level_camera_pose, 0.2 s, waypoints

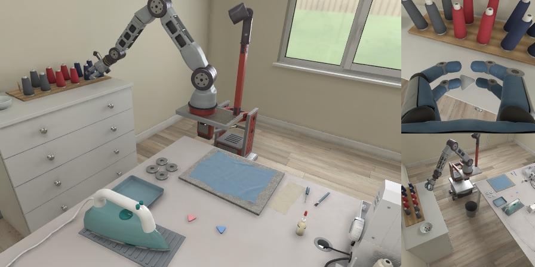R -664 480 1611, -77 61 19, 24 -1 97, 14, tips 18 -18 129, 18 12 127, -18 22 131, -18 -21 131. Base. Camera 1437, 2 47 88, 100 -5 0
R334620653423561519524499597014t500500500i500500500m500500500r500500500 B500500500

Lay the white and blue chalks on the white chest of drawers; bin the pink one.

R327627654423562519523499597014t500500499i500501500m500491496r500508497
